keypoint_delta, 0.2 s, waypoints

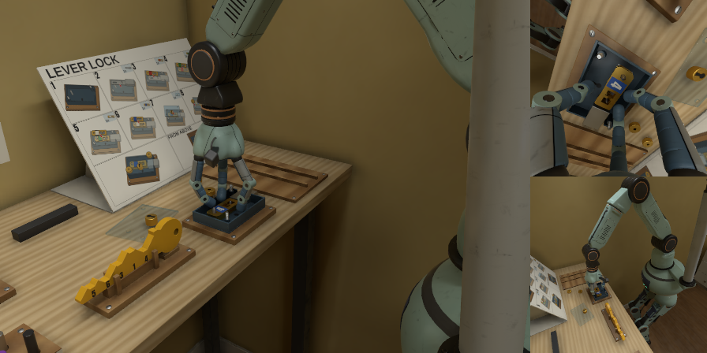R -86 402 771, -2 100 -2, -84 -1 54, 36, tips 0 -46 146, 14 9 146, -14 8 146. Base. Camera 442, 0 42 91, 100 0 0

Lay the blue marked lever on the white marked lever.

R500500500495500503504500497t500505501i498499500m502500501 B500500500
